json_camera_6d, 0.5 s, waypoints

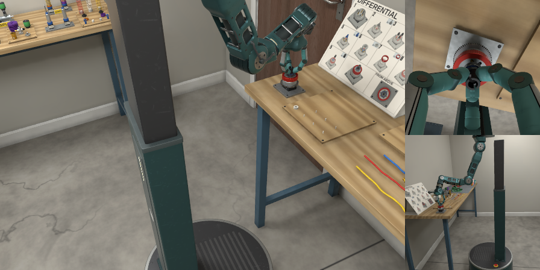R 326 -243 1469, 7 77 64, 20 61 -76, 10, tips 0 -13 150, 12 7 151, -12 7 150. Base. Camera 830, -6 -78 -63
{"arm": {"position": [0.326, -0.243, 1.469], "rotation": [0.977, -0.184, 0.109, 0.201, 0.612, -0.765], "gripper": 0.010, "thumb": [0.000, -0.013, 0.150], "index": [0.012, 0.007, 0.151], "middle": [-0.012, 0.007, 0.150]}, "base": [0.000, 0.000, 0.000]}

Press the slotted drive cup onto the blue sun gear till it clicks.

{"arm": {"position": [0.326, -0.238, 1.473], "rotation": [0.976, -0.182, 0.123, 0.210, 0.605, -0.768], "gripper": 0.030, "thumb": [0.000, 0.012, 0.134], "index": [-0.022, -0.012, 0.122], "middle": [0.022, -0.012, 0.122]}, "base": [0.000, 0.000, 0.000]}
